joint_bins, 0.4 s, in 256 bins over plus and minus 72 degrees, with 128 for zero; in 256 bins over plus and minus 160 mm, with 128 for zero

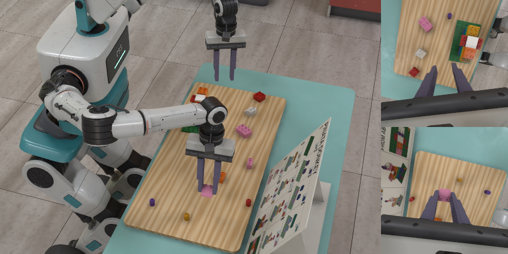R joints 118 44 -120 89 -76 87 129, 505 -312 109, 0 -14 -99, -100 0 0, 30. L joints 126 40 -119 102 -62 76 -17, 454 174 147, 2 -9 -100, -94 -34 1, 40. Torso joints 197. Base. Camera 733 -1436 1348, -18 73 -66, 97 24 0

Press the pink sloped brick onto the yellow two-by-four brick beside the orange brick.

132 117 139 143 131 127 92 41 114 117 120 88 127 130 146 99 128 128 128 128
